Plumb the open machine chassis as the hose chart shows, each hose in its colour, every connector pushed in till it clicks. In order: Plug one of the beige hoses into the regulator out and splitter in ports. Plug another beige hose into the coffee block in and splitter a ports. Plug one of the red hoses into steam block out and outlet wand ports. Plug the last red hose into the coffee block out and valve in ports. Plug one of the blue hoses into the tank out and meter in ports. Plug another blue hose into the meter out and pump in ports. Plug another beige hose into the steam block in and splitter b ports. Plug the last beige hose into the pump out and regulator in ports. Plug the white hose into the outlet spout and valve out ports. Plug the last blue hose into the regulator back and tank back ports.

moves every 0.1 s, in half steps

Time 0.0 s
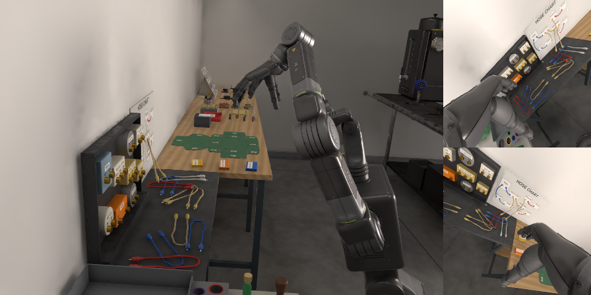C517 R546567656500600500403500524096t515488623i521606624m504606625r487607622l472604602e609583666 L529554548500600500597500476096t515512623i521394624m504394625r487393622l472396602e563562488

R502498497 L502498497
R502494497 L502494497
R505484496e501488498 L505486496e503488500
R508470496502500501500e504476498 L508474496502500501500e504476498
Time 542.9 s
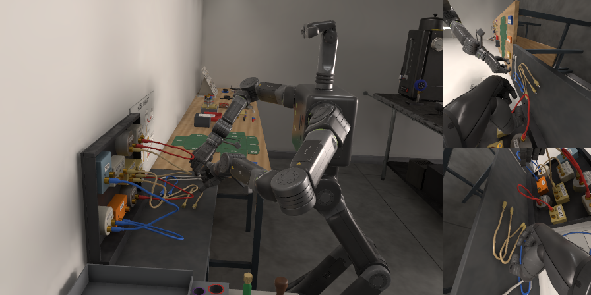C517 R481653651475596514452500412010t517529606i518565608m506544574r490540566l479540559e537571727 L487640583429569514481500402010t517470607i518435608m506456574r490460566l478461560e551597485

R476520529489526482500 L502498491
R473524530489524484500 L502500491
R477530528493518490500 L500498493
R482532521 L502498494
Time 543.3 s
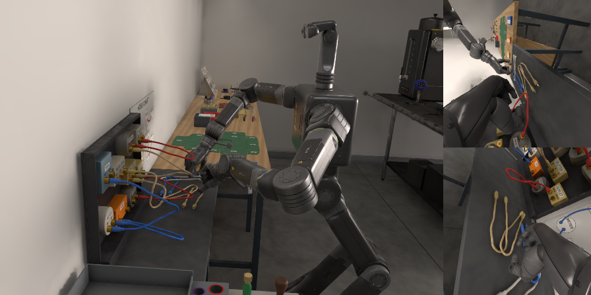C517 R476659657486598511439500420010t517529606i518565608m506544574r490540566l479540559e536572727 L487640581429569514480500402010t517470607i518435608m506456574r490460566l478461560e552596484

R490522513 L501498496
R496506505500500500500
hold
R503498500
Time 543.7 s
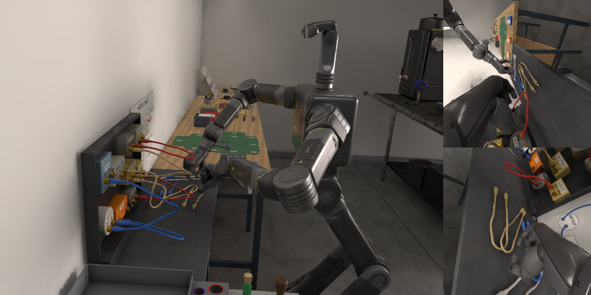C517 R475661658486598511439500421010t517529606i518565608m506544574r490540566l479540559e536573726 L487640581430570514480500402010t517470607i518435608m506456574r490460566l478461560e552596484

hold
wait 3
R502498501 L500498503
hold
hold
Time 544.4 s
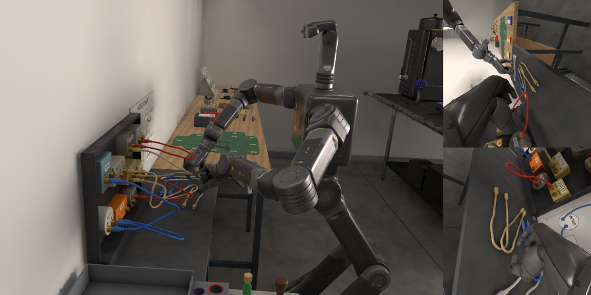C517 R476661658486598511439500420010t517529606i518565608m506544574r490540566l479540559e536573726 L487640581430570514481500402010t517470607i518435608m506456574r490460566l478461560e552596484

R500498500
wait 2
R500522500500494500500
R498544499500488500500
R498548499500486500500
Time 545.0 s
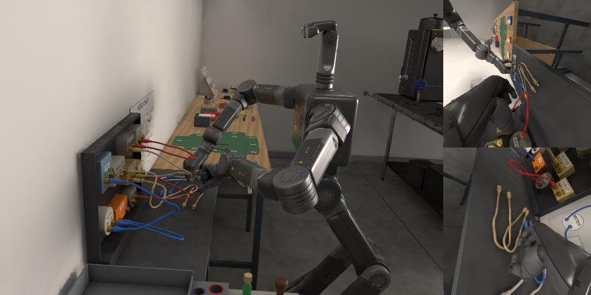C517 R475666658486598510443500418010t517529606i518565608m506544574r490540566l479540559e534575725 L487640581429570514480500402010t517470607i518435608m506456574r490460566l478461560e552596484

R498538499500488500500
R500526500
R502518501
R502508501499500502500
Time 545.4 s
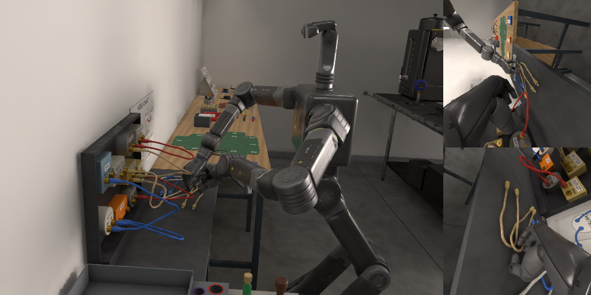C517 R475672657486599509447500415010t517529606i518565607m506544574r490540566l479540559e532576722 L487640581430570514480500402010t517470607i518435608m506456574r490460566l478461560e552596484

hold
R503502502i499500501
hold
hold
Rt500505500i500496501
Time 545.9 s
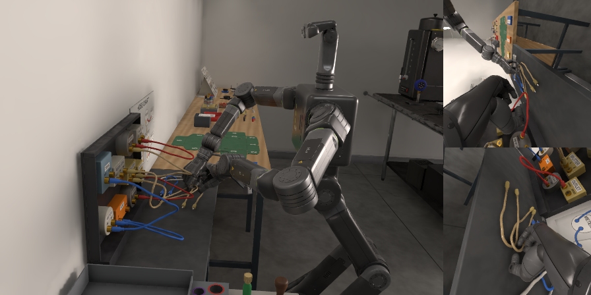C517 R475672657485598509447499415009t517530606i518564607m507544574r490540566l479540559e532577722 L487640581429570514480500402010t517470607i518435608m506456574r490460566l478461560e552596484

hold
Ri500496501
Rt500502500i500496501
Ri500496501
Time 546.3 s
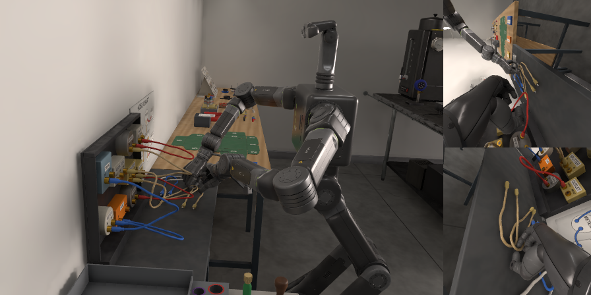C517 R475672657485598509447499415002t517535607i518559608m507544574r490540566l479540559e532577722 L487640581429570514480500402010t517470607i518435608m506456574r490460566l478461560e552596484

Rt500502500i500495501
Rt500503500i500495501
Ri500495500
R502504504501500498500t500504500i500495500
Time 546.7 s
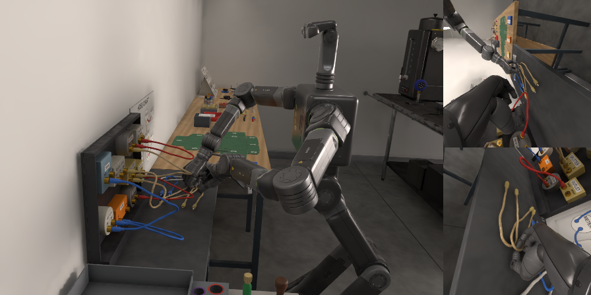C517 R475672657485598509447499415000t517536607i519555608m507544574r490540566l479540559e532577722 L487640581429570514480500402010t517470607i518435608m506456574r490460566l478461560e552596484

Rt500504499i501495499
Rt500499499i500499499
Rt501506496i502493496m500500499r500500499l500500499
Rt501512493i502488493m500500497r500500497l500500498
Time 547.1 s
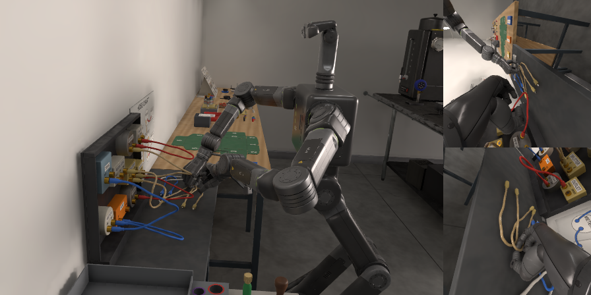C517 R474672657485599509447500415000t518537606i520554607m507544573r490540565l478540559e532576722 L487640581430570514480500402010t517470607i518435608m506456574r490460566l478461560e552596484

Rt502516491i503485491l501500497
R504496501m500500497r500500497
R501482498m500500497r500500497l501501498
R496464495m500500497r500500497l500500498
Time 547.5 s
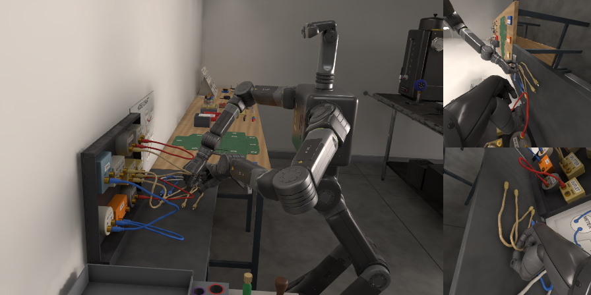C517 R474670657485599509447500415000t518537606i519553607m507544569r490540561l479540555e532576722 L487640581430570514480500402010t517470607i518435608m506456574r490460566l478461560e552596484

R493452490500502500500t501513493i502488493m500500497r500500497l500500498
R486440482497506500500t501508496i502492496m500500497r500500497l500500498e504480505
R479424472496510499500t500506497i501494497m500500497l500501498
R476416465496512499500m500500497r500501498l500501498
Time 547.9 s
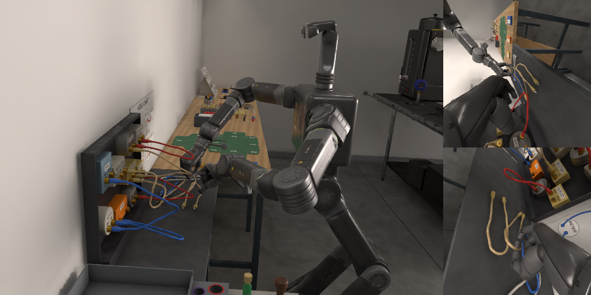C517 R471657653486599508443498418000t518537606i521553607m507544565r490540558l479541553e532571723 L487640581430570514480500402010t517470607i518435608m506456574r490460566l478461560e552596484

R473412460493514500500l500501498
R471416459493516500500m500501498
R469418457493518500500r499501499l500501499
R466416455492520501500
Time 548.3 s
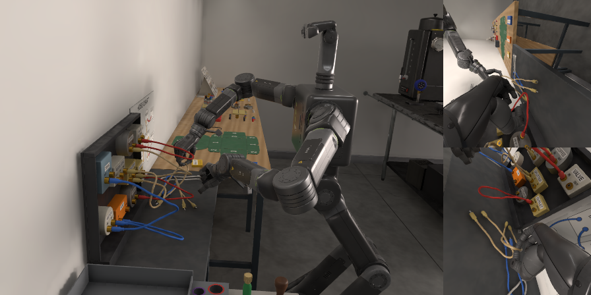C517 R465640644487599504434495425000t518537606i519553607m507545563r490541557l478542551e529565720 L487640581429570514481500402010t517470607i518435608m506456574r490460566l478461560e552596484

R466418455492518501500r500501499e480468473
R467418453492516501500r500502499e478466469
R467420453494516501500e478466466
R469426457494514501500e479466465
